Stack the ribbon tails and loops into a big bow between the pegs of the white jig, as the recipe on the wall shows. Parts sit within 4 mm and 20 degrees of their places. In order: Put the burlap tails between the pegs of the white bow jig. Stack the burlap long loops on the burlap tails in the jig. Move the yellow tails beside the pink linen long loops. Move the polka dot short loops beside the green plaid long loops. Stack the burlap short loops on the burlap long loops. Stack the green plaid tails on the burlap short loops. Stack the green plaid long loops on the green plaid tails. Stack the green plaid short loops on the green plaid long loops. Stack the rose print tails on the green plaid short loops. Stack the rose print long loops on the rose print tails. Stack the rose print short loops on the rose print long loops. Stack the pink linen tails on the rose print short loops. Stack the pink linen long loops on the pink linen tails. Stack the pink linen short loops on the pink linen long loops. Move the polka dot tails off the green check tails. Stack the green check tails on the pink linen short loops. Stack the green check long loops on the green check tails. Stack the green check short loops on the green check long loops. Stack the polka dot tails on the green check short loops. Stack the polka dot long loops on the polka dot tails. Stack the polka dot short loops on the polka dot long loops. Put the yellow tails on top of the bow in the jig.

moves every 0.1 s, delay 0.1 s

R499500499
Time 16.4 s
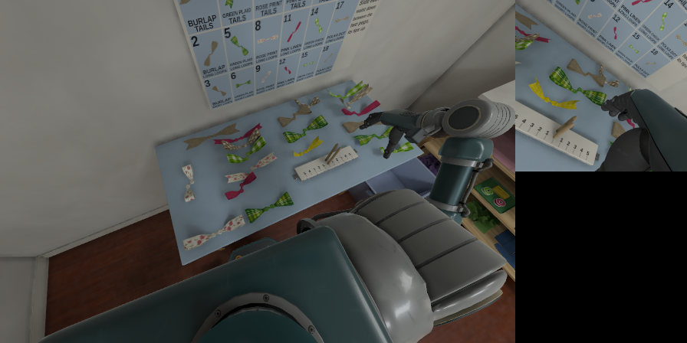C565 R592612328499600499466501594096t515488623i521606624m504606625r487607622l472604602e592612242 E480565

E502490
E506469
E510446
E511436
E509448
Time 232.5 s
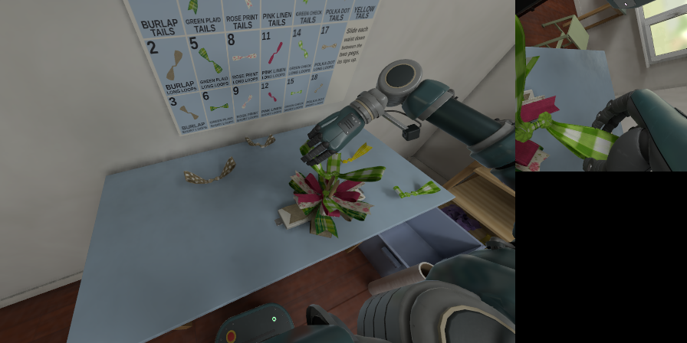C549 R539582332460587528433493427034t515519624i523568626m506569625r490543556l478542551e616552274 E483549

R512502504499499500500
R509504503
R505506501
R502510500
R500515499
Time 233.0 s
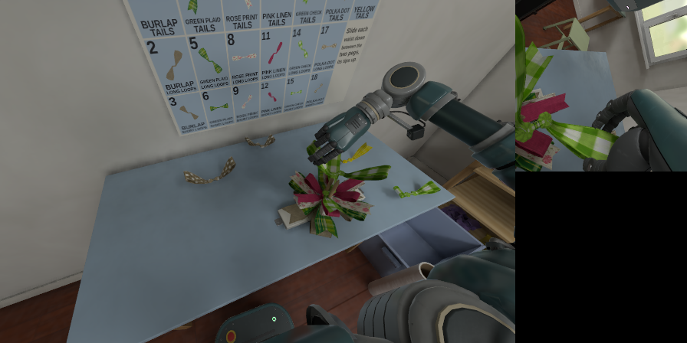C549 R544584334460588526433491426034t515519624i523568626m506569625r490543556l478542551e617552273 E483549

R499520499
R499523498
R499527498
R499528499
R499524499
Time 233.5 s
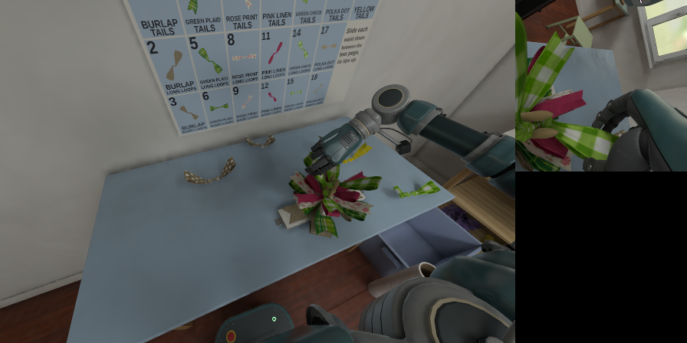C549 R544596333460588526433492426034t515520624i523568626m506569625r490543556l478542551e617553273 E483549

R500518499
R499511499
R499506498
R499503498
hold
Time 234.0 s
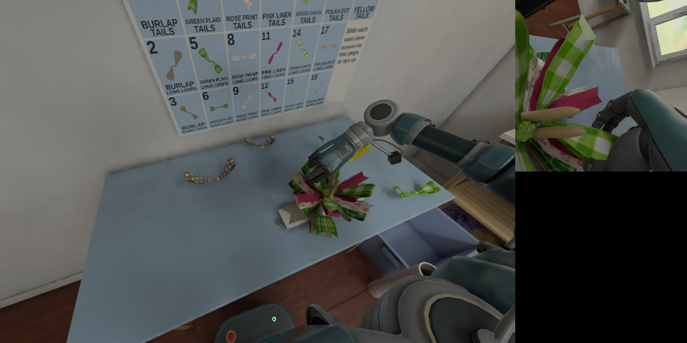C549 R544604333460588526433492426034t515520624i523568626m506569625r490543556l478542551e617554273 E483549

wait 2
R499500499t500515497i499492498m500493498
Rt499500500i500499500m500499500
Rt500499500i500501500m500501500
Rt500499500i500502500m500502500
Rt500499500i500502500m500502500
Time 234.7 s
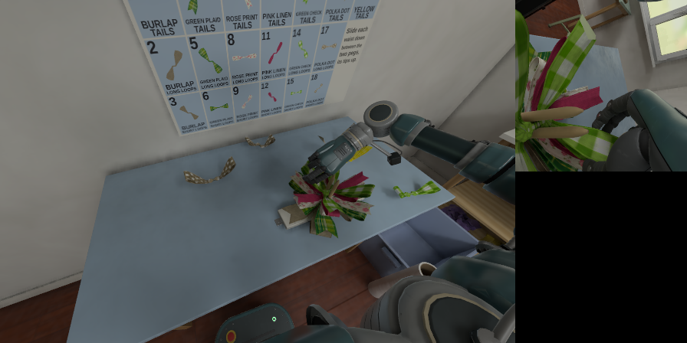C549 R544604333460588526433492426037t515517625i524569626m506570626r490543556l478542551e617554273 E483549

R500497499t500498500i500503500m500503500
R500492498t500494500i500510500m500508500r500498504l500499503
R502488498t500490500i500514500m500513500r500499503
R511483499t500490499i500513499m500513499r500498507l501498506
R522479501500501500500t500495499l500499504
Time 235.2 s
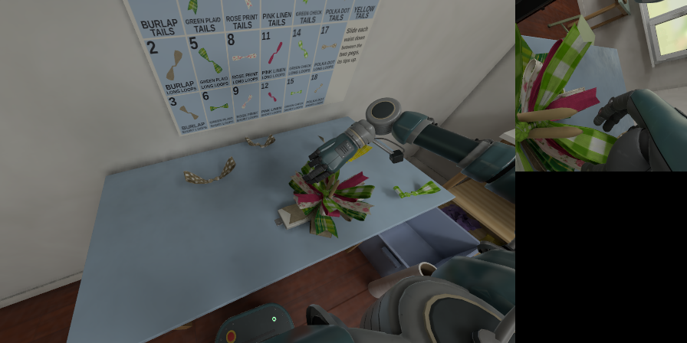C549 R545601333460588526433492426053t515511625i524580626m506579626r490542559l478541553e617554272 E483549

R535477501500505499500t500498500r500500504l500500503
R545478501500510498500r500500502l500500502
R551481500501518497500r500500502e511497467
R552485500501525496500e511500463
R550490501500529495500l501500501
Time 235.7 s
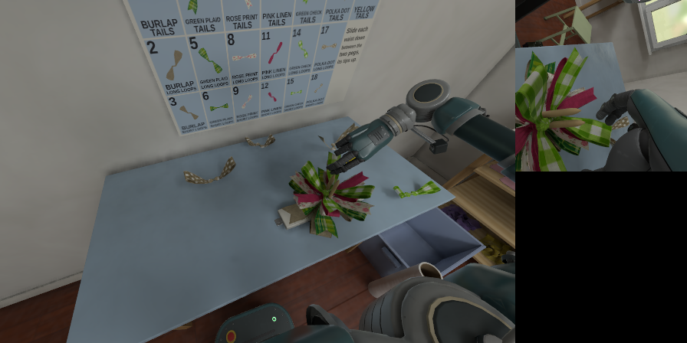C549 R564591334466589532423494437067t515506624i524587625m506588625r490541565l478540558e621552261 E483549

R548494502500531495500
R547498502499531495500
R546500501499531495500r500499501
R546502502498531495500
R546503503498531495500
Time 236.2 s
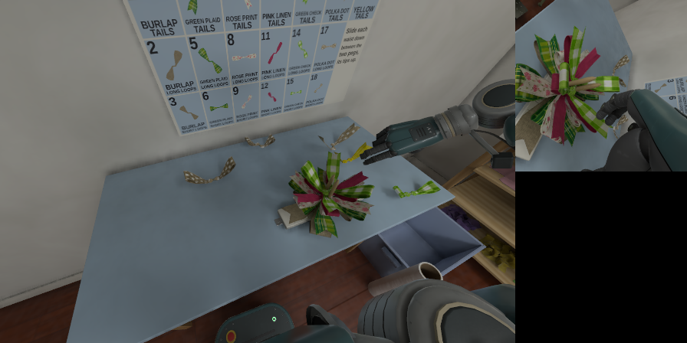C549 R591588336495591542401501486067t515506624i524587625m506588625r490541566l479540559e623551243 E483549

R546504504498530495500
R546506504497530495500
R546508504497531496500
R546510504496531497500
R545513504496530497500e500497503
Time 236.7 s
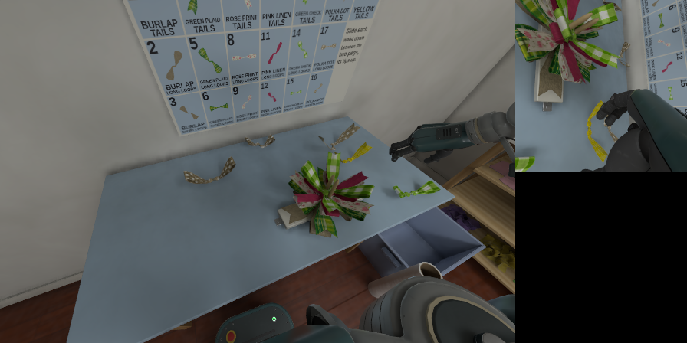C549 R617592338524592531409510541067t515506624i524587625m506588625r490540566l479540559e623547236 E483549

R544517505496530497500
R543521506496531498500
R542525505495530498500
R543532505495528499500
R544538505496524499500
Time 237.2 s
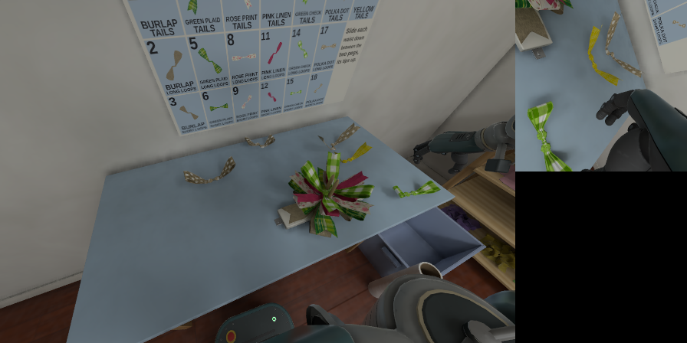C549 R642601339538592505444519581067t515506624i524587625m506588625r490540566l479540559e623545239 E483549

R538536504498516499500
R529529502499508499500
R518521501
R509515500
R503508500
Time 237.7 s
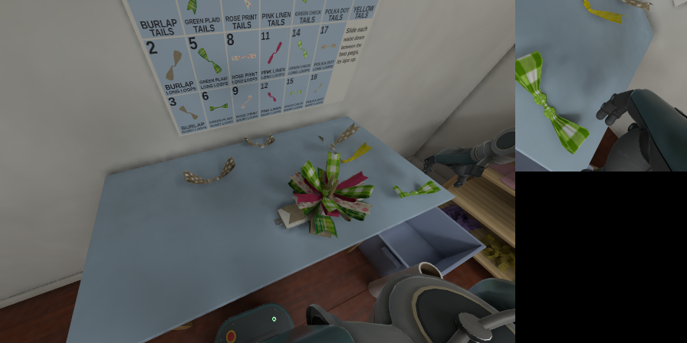C549 R660617339539592491467523592067t515506624i524587625m506588625r490540566l479540559e622547249 E483549

hold
hold
R498499499
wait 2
R498499499
hold
R498499499
hold
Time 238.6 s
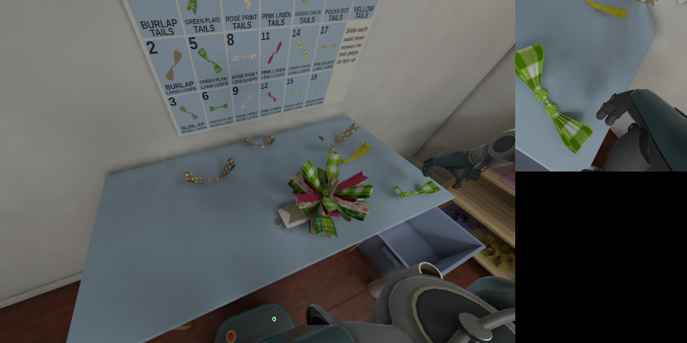C549 R661620340539592491467523592067t515506624i524587625m506588625r490540566l479540559e622548250 E483549

hold
R498509499t500503500i500496500m500497500
R498518498t500505500i500494500m500495500
R499521499i500494500
R499517499t500504500i500495500m500495500
R499511499t500504500i500495500m500495500
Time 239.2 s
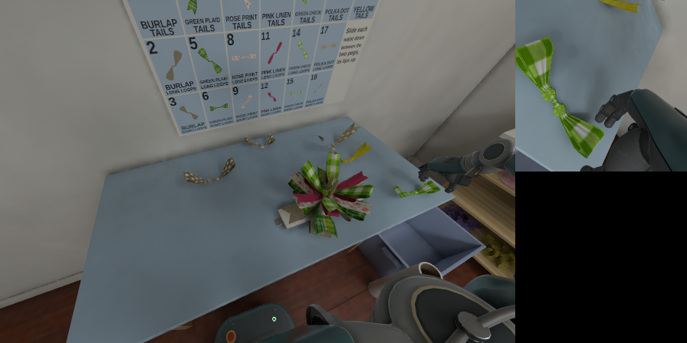C549 R661626339539592491467523592057t515510624i524581625m506583625r490540566l479540559e622548252 E483549

R498505499t500504500i500495500m500495500
Rt500504500i500495500m500495500
Rt500504500i500496500m500495500
Rt500504500i500496500m500496500
Rt500504500i500496500m500496500
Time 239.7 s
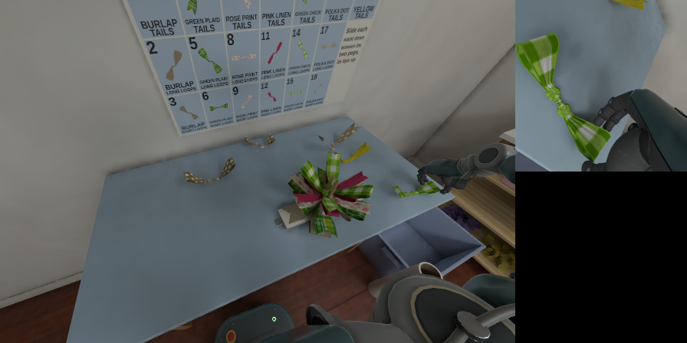C549 R661629339539592491467523592043t515516624i524574625m506575625r490540566l479540559e622549253 E483549

Rt500504500i500496500m500496500
R499499499t500500499i500501500m500496500
Rt500499500i500501500m501496500
Rm501496500
Rt500506500i500497500m500499500
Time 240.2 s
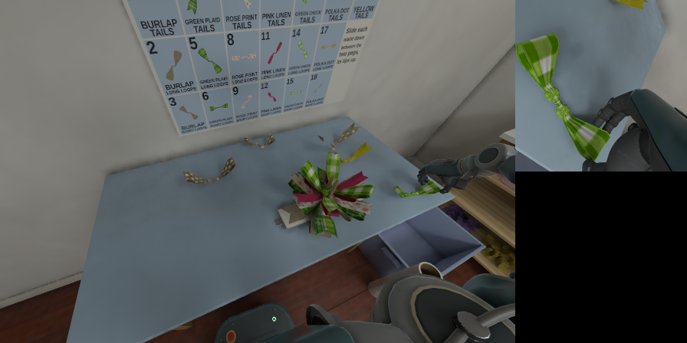C549 R661629339539592491467523592040t515516624i524573625m506570625r490540566l479540559e622549253 E483549

Rt501519497i499492499m499495498r500500498l500500498
Rt502529493i499487497m499490496r500500497
Rt503528492i499487497m500487495r500500497l500500497
Rt503528492i498484496m500484494r500500497
Rt502520495i498488497m500487496r500500497l501501498
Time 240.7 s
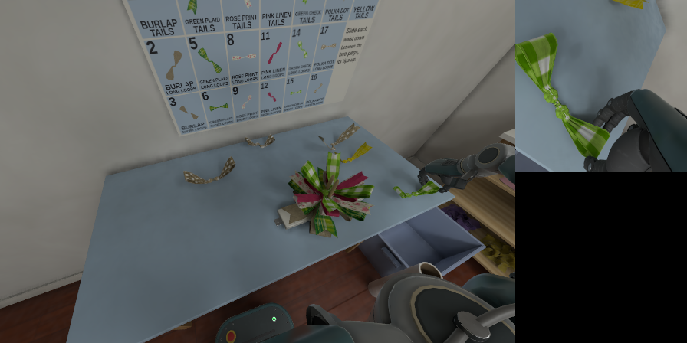C549 R661629339539592491467523592034t515521624i524571625m506570625r490540563l479540556e622549253 E483549

Rm499488496r500500497l501501498
Rr500500497l500501498
Rr500500497l500500498
hold
Rr500501498l500501498
hold
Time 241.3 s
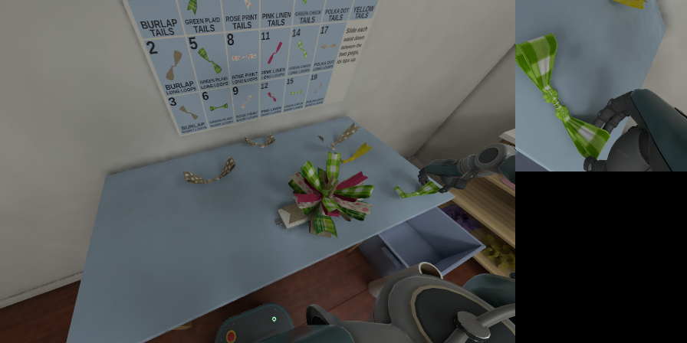C549 R661629339539592491467523592034t514520624i523570625m506569625r490540558l479541553e622549253 E483549

R498494499
R497488499t503521495i499490498r500501499l500500499
R492481498
R485476498
R476470498r499501499
